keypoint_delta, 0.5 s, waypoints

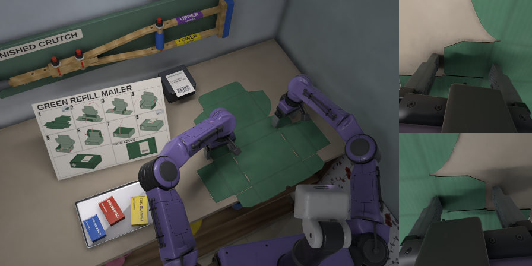R 430 1296 863, -4 100 -2, 84 5 55, 86. L 162 1296 709, 5 100 2, 90 -5 44, 86. Base. Camera 2110, 6 85 52, 100 -7 0

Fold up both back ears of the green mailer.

R490500494496500497503502502 L510500507505499501497500498 B500500500
